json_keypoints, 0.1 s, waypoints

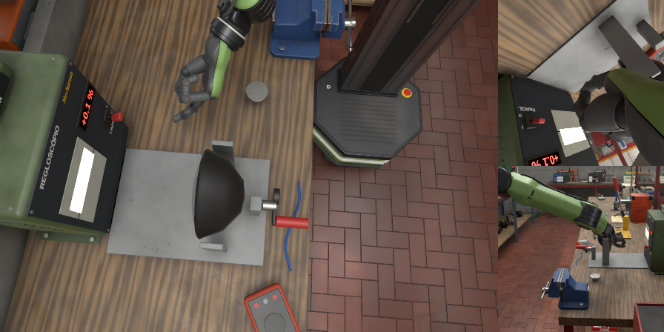R 449 -683 1080, 41 -91 -4, 61 31 -73, 0, tips 33 78 94, 28 110 121, 5 40 64, -10 38 59. Camera 739 -514 1627, -28 -1 -96, -8 100 2
{"arm": {"points": [399.6, -573.9, 1084.8, 443.0, -686.2, 1087.1, 455.3, -679.9, 1072.6], "thumb": [32.7, 78.0, 94.3], "index": [28.3, 110.1, 120.9], "middle": [5.4, 40.4, 63.7], "ring": [-10.0, 38.0, 59.0]}}

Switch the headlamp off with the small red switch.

{"arm": {"points": [407.6, -612.0, 1101.6, 440.0, -727.9, 1106.6, 453.8, -722.9, 1093.0], "thumb": [32.7, 78.2, 94.8], "index": [28.4, 110.1, 120.9], "middle": [5.4, 40.5, 63.7], "ring": [-9.9, 37.2, 58.7]}}
